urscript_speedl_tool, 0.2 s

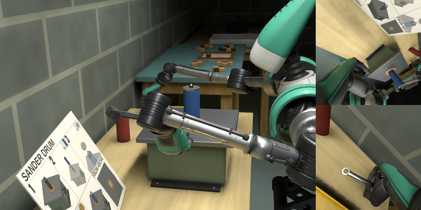R -57 591 1813, 2 100 0, -100 2 4, 1, tips 17 35 107, 19 57 107, 6 44 67, -9 41 59, -20 38 54. L 32 355 943, 33 0 94, -1 -100 1, 19, tips 15 -23 124, 15 -71 125, 6 -44 74, -10 -40 66, -21 -39 60. Base. Camera 633, -1 30 95, 100 4 0

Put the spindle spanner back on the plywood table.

speedl(in_tool([-0.002, 0.007, 0.090, 0.00, 0.00, 0.00]), a=5) # right
rq_move(255) # right
set_thumb([0.000, 0.000, 0.000]) # right
set_index([0.000, 0.000, 0.000]) # right
set_middle([0.000, 0.000, 0.000]) # right
set_ring([0.000, 0.000, 0.000]) # right
set_little([0.000, 0.000, 0.000]) # right
speedl(in_tool([0.000, 0.000, 0.000, 0.00, 0.00, 0.00]), a=5) # left
rq_move(204) # left
set_thumb([0.000, 0.000, 0.000]) # left
set_index([0.000, 0.000, 0.000]) # left
set_middle([0.000, 0.000, 0.000]) # left
set_ring([0.000, 0.000, 0.000]) # left
set_little([0.000, 0.000, 0.000]) # left
set_base([0.000, 0.000, 0.00])
